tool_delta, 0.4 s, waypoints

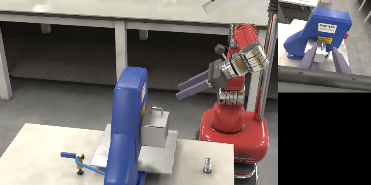R 142 747 1292, -83 54 15, 18 0 98, 50. Camera 1135, 0 50 86, 100 0 0

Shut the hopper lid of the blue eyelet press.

done
